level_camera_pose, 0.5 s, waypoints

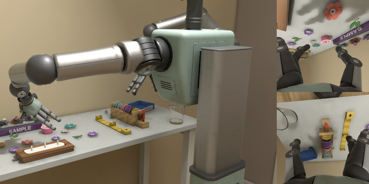R 49 387 1695, 0 100 0, -78 0 -63, 126, tips 0 -76 145, 23 100 131, 0 74 147, -23 100 131. L -444 473 1422, 8 77 64, -95 -15 29, 73, tips 0 46 145, 23 -101 131, 0 -44 147, -23 -101 131. Base. Camera 585, 1 23 97, 100 -3 0
R512597674500600500422500437126t500500500i500500500m500500500r500500500 L389618606508577564405485529073t500500500i500500500m500500500r500500500 B500500500

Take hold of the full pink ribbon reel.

Ri500503496r500503496 L390618636507579561401500512074i500498498r500498498
